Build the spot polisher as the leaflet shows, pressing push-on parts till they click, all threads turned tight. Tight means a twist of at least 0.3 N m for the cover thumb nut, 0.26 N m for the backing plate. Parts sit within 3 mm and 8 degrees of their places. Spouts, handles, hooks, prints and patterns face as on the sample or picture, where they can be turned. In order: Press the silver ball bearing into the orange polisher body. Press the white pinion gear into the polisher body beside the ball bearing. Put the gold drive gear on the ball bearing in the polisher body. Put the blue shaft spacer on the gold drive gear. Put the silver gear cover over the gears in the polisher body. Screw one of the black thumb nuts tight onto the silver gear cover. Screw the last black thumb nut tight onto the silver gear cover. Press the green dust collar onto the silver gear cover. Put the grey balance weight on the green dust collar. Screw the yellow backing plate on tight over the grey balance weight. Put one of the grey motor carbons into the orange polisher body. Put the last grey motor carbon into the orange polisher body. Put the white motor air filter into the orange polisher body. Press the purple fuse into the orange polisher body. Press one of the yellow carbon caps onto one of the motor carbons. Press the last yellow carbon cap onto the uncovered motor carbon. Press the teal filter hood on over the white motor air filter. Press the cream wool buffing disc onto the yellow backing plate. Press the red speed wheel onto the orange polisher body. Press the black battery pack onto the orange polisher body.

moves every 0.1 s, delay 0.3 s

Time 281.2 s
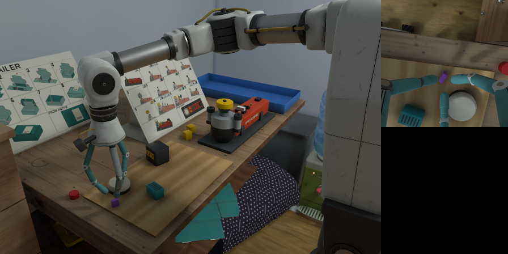C526 R450623409500600500446500584026t500480699i517509699m483510699e523533456

R500500499
R500506498500499500500
R500513498500498500500
R500517498
R499516498t500502500i498499500m502499500
R499510498t500505500i496498500m504498500
R500505499i496498500m504498500
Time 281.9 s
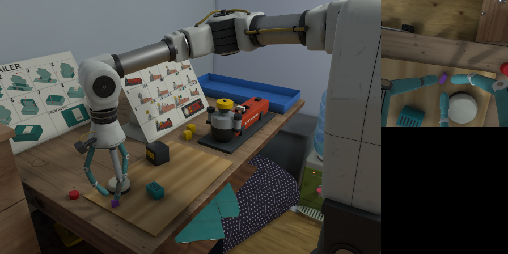C526 R450626409500600500446500584026t500480699i517509699m483510699e523534456

Rt500505500i496498500m504498500
Rt500505500i496498500m504498500
Rt500505500i496498500m504498500
Rt500499500i500499500m500499500
Rt500504498i495497498m505496498
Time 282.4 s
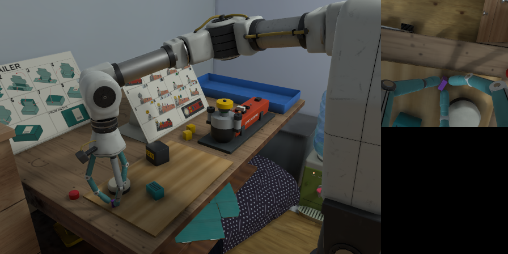C526 R450630409500600500445500583016t500486699i512507699m488507699e523537455

R500497499t500508497i490494496m510494496
R500488499t500509497
R502475500500501500500t500509497i493494497
R507462507500503500500t500509497i496494498m505494498
R514454516500506500500
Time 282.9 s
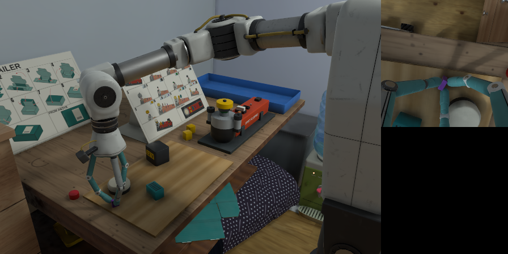C526 R450630409500600500445500583009t500488699i508506699m491506699e523537455

R524455528500508500500t500508498i496493498m504493498
R531461536500509500500
R537471543500510499500
R539477546500511499500t500509497i497493498
R541481548500512499500e550487529
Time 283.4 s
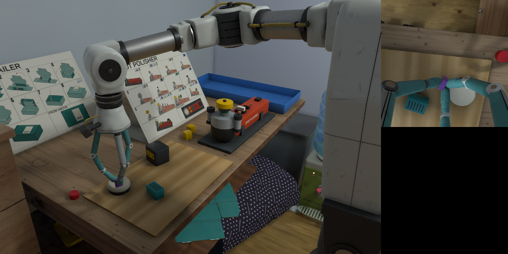C526 R454615414499600500450500587007t500489699i506505698m493506699e529528462

R541482548500513499500
R541483548500513499500i498493498m503493498
R541483548500514499500
R541483548501514500500
R541483548501515500500
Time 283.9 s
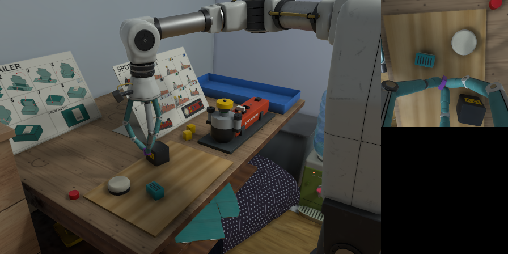C526 R471605435499600499465500594007t500488699i507505698m493505699e550522475

R540483548501515499500
R540483548500515499500
R541483548500515499500e553493505
R541483548500516500500i499493499m502493498e550492502
R541483547500516500500
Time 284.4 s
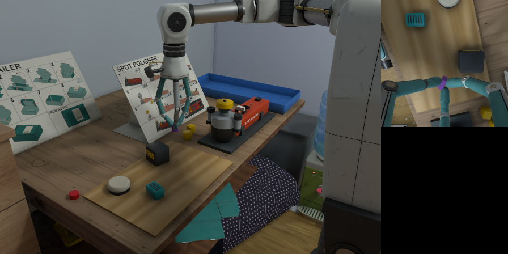C526 R491597459499600500489500599007t500488699i507505698m493505699e579518483

R541483548501516499500
R541483548501515499500
R540483548501515499500
R541483548500515500500
R541483548500515500500
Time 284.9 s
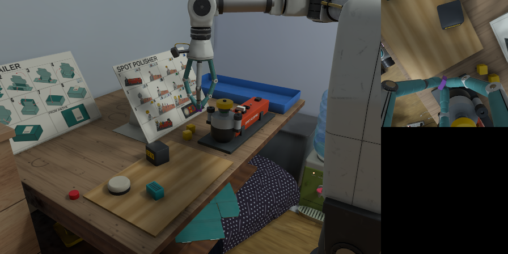C526 R508591478499600499511501599007t500488699i507504699m493505699e597516483

R541482548500514500500
R541483547501514499500
R541484548501513499500
R541485548501512500500
R541488549500511500500
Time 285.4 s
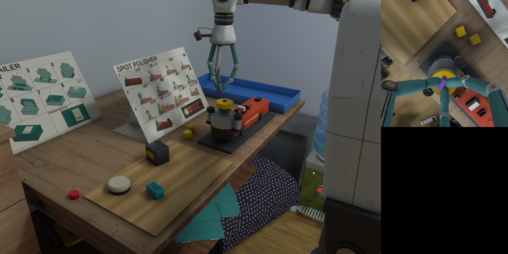C526 R526584500499600499533501594007t500488699i507504699m493505699e613516480

R541493549501511500500e513498496
R540504547501510499500e509500497
R537516543501509499500e506502498
R528535531501507499500e505507498
R516549518501505500500
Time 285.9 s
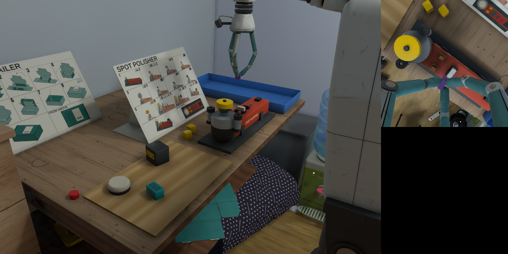C526 R545579522499600499550501586007t500488699i507504699m493505699e622516478

R507558506501503500500
R503557501
R501548499
R500536498
R499520498
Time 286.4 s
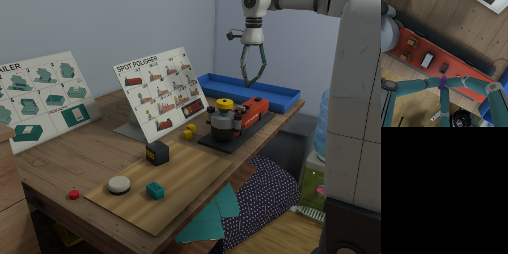C526 R556595535500600499559500581007t500488699i507504699m493505699e624518477

hold
R500500498
hold
hold
hold
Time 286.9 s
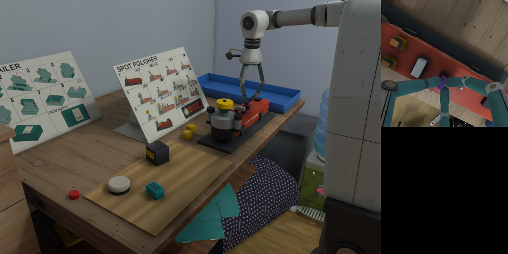C526 R556610536500600500559500581007t500488699i507504699m493505699e623521477

Rt500510496i498493498m501493498
R499498498
hold
hold
R500498498
hold
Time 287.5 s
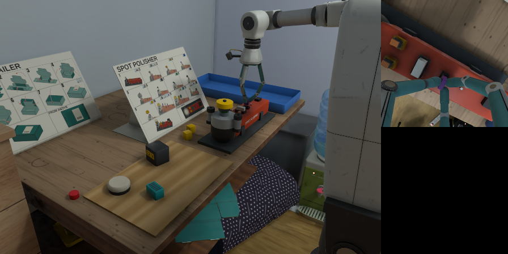C526 R556610535500600500559500581007t500488699i507504699m492504698e623521477

hold
R501500499500498500500
R501502499500496500500
R501503499500496500500
R501503499
R501502499
R501502499
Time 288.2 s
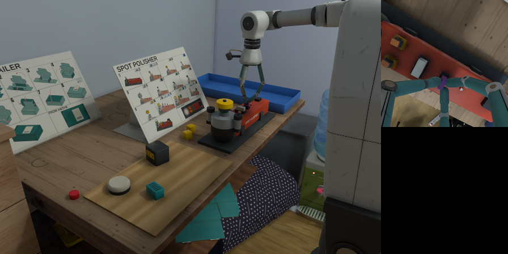C526 R556610535500600500558500582007t500488699i507504699m492504698e623522477

hold
R500500498
hold
hold
hold
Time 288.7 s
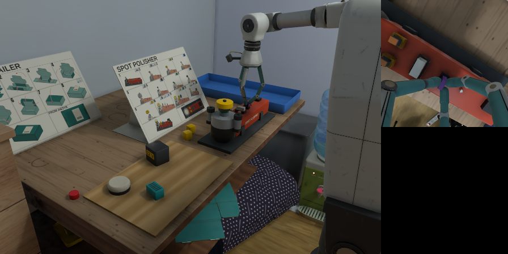C526 R556612536500600500556500583007t500488699i507504699m492504698e623522477

R500500498t500514495i497492497m504492497
R500501498t500511496i496493497m505493497
Rt500504499i499498499m501498499
R501499499t500499500i501500500m499500500
R501498499t500498500i502500500m498500500
R500496498t500498500i502501501m498501501
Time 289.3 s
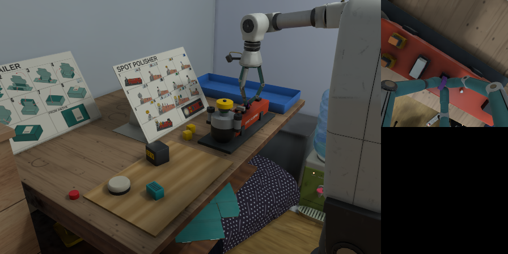C526 R556612536500600500556500583006t500488699i507504698m493504698e623522477

R498490496t500498500i503501501m497501501
R497485494
R497485494t500500499
Rt500501500i502501500m498501500
R499495497i503502500m498501500
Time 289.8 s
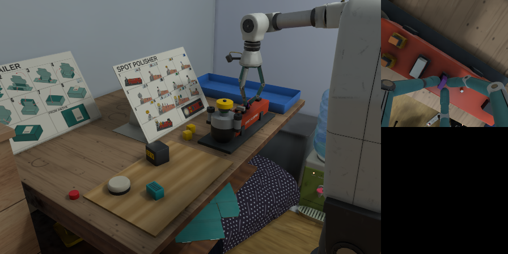C526 R556612535500600500556500583012t500485699i509506699m490506699e623522477

Rt500500501i503502500m498501500
Rt500501501i498499501m501499501
Rt500504500m503498500
Rt500505500i496497500m504498500
Rt500505500i495497500m504498500
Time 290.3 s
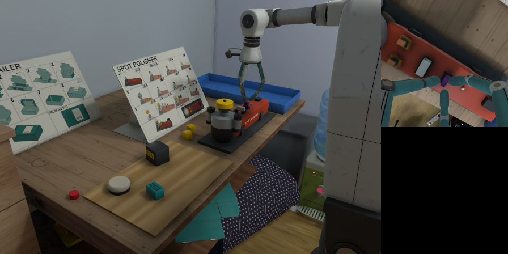C526 R555608534500600500556500583017t500485699i513508699m487507699e623521477

Rt500505500i495497500m504498500
Rt500505500i495497500m504498500
Rt500505500i496497500m504498500
Rt500505500m504498500
R501499499t500504498i494497497m504498498
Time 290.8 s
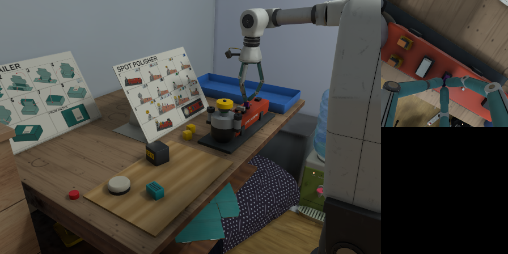C526 R555608534500600500556500583004t500492700i506504700m493504699e623521477

R501503499t500506497i491495496m507496497
R501508498
R500511498
R500513498
R500515498
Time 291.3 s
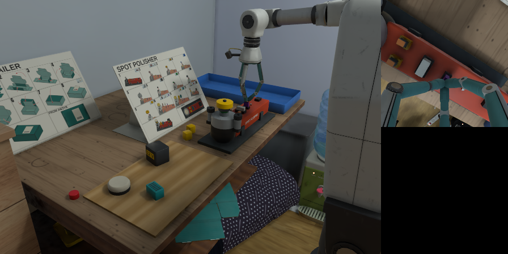C526 R555609534500600500556500583000t500495699i504503700m495503700e623522477

R501516498
R501515498
Ri494495499m506496499
Ri494495499
hold
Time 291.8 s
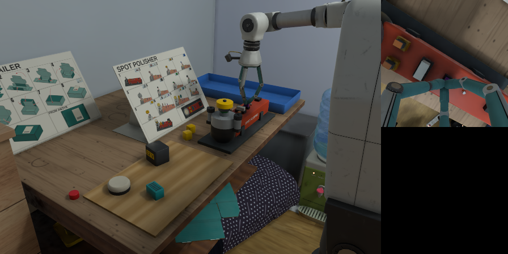C526 R555611534499600501556500583000t500495699i503503698m494503698e623522477

hold
R502508498t500504498i496496499m505497499
R502503498t500499499i500499500m501499500
R501500498t500495500i505502501m496501501
R501495498t500494500i507503501m495503501
R499483497500501500500i507504502m495503502
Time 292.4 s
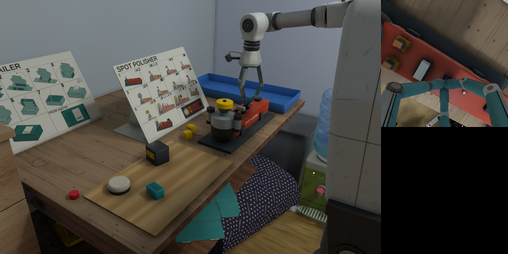C526 R555611534499600501556500583000t500495699i503503698m494503698e622522478

R494470496500502500500t500496501i508505502m494504502
R477467491500504500500t500492500i508505500m492505500e488492504
R460474485500506500500t500488500i510506500m489506500e476492508
R446491481500507500500t500489500i509505500m491506500
R441506480500508500500
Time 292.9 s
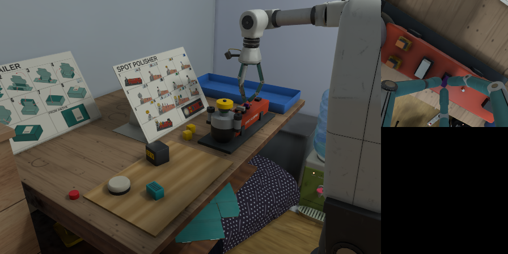C526 R554606534500600500557500582016t500486699i513508700m488507700e622521478

R441517480500509500500i502501500
R441522480500510500500
R441523480500510500500
R441523479500510500500
R442523480501509501500
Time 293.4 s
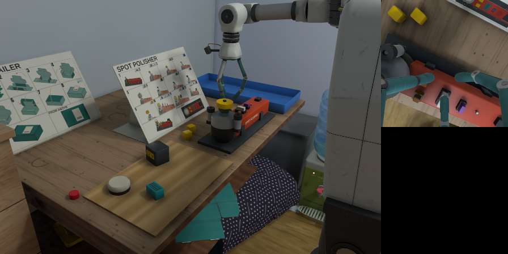C526 R533604528500600500565500576040t500474699i523513700m477513700e609520481

R446524481501508501500
R459526486
R474526490500503500500
R488518495
R496509497
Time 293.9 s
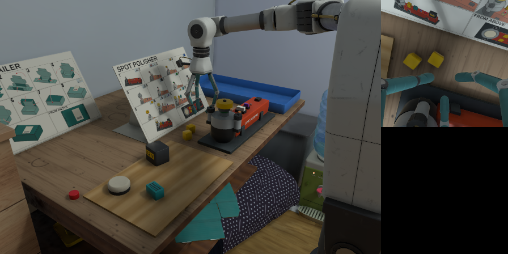C526 R507615520500600500576500565040t500474699i523513700m477513700e587525483

hold
hold
hold
R500506499500501500500
R500514499
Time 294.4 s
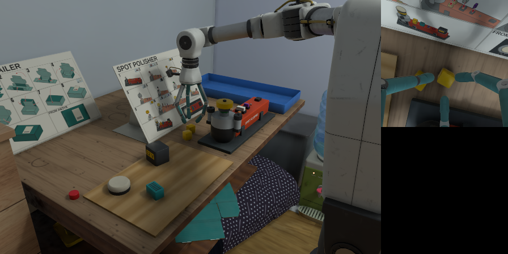C526 R500623518500600500577500563040t500474699i523513700m477513700e579529483

R500518498500501500500
R500517498t500503500i497498500m503498500
R500510499t500505500i495497500m505497500
R500505499t500505500i495497500m505497500
Rt500505500i495497500m505497500
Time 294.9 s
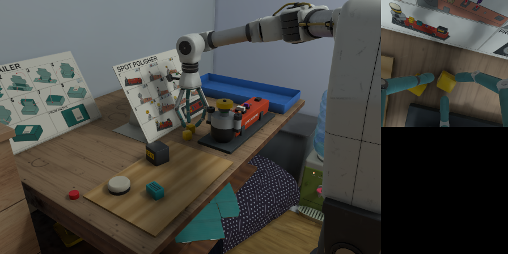C526 R499628518500600499578500563040t500474699i523513700m477513700e578531482

Rt500505500i495497500m501499500
Rt500505500i499500499
Rt500505500
Rt500502499i495497498m505498498
Rt500504498i489493497m511494496
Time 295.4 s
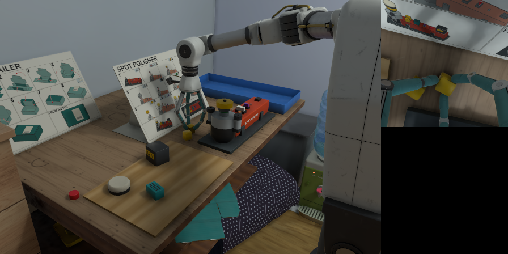C526 R499630518500600500578500562026t500483699i517509700m481510700e578532482

Rt500503499i490494498m509495498
R501499499i491496498m508497498
Rt500504499i492497498
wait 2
R501487499
R502475499501502500500
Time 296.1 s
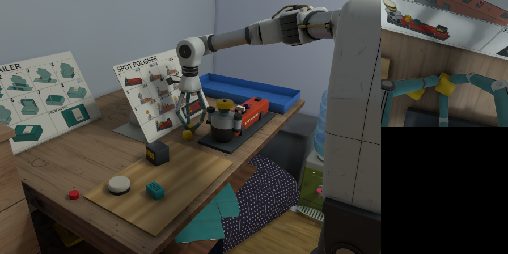C526 R499630518500600500578500562024t500484699i516508700m482509700e578532482

R502459498501512500500e507481503
R504451497500524500500e509478503
R506450497500534500500
R509455498500539500500
R512461497500541500500
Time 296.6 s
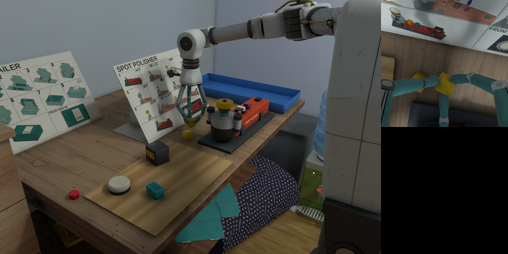C526 R500621518500600500583500556024t500484699i517509700m482509700e580529483

R514465497500541500500
R517468496500541500500
R519471497500541500500
R520474496500541500500
R521477496499542499500
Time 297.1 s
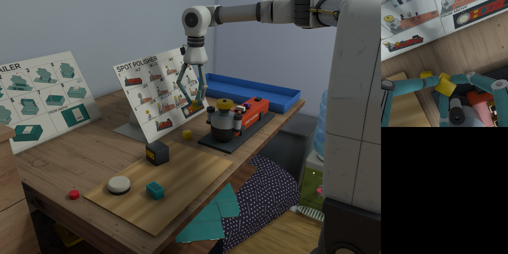C526 R505604517500600500600500500024t500484699i517509700m482509700e587520484

R522479496499542500500
R524481496500542500500i491498498e523493498
R526482496500541500500e523493498
R526483495500541499500
R526485495499541499500t500505498i490496497m510497497
